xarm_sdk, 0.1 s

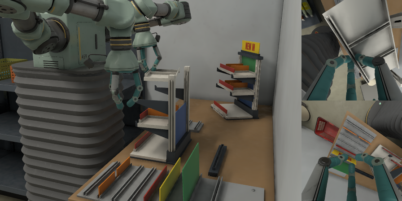R 405 -319 1029, 2 -2 -100, -1 100 -2, 21, tips 0 -19 147, 16 10 146, -16 9 146. L 341 45 1064, 15 1 -99, 96 24 15, 5, tips 0 17 146, 6 -5 146, -4 -5 147. Base. Camera 784 -1091 1260, -34 90 -25, 93 36 0
right.set_servo_cartesian([405.2, -319.4, 1029.0, -178.8, 1.4, -179.4])
right.set_gripper_position(127)
right.move_thumb(0.0, -19.1, 146.7)
right.move_index(16.2, 9.5, 146.2)
right.move_middle(-15.6, 9.0, 146.1)
left.set_servo_cartesian([341.2, 45.0, 1064.1, 171.5, 1.7, 103.7])
left.set_gripper_position(31)
left.move_thumb(0.0, 17.2, 145.8)
left.move_index(6.3, -5.1, 146.3)
left.move_middle(-4.1, -5.1, 146.5)
base.move(0.0, 0.0, 0.0)

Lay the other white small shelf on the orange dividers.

right.set_servo_cartesian([405.2, -319.1, 1029.1, -178.7, 1.4, -179.4])
right.set_gripper_position(129)
right.move_thumb(0.0, -19.0, 146.7)
right.move_index(16.3, 10.2, 145.7)
right.move_middle(-15.2, 9.3, 146.1)
left.set_servo_cartesian([344.9, 5.8, 1032.4, 170.1, 0.6, 93.4])
left.set_gripper_position(124)
left.move_thumb(0.0, -5.2, 133.5)
left.move_index(-20.1, 12.1, 122.8)
left.move_middle(22.6, 13.5, 122.1)
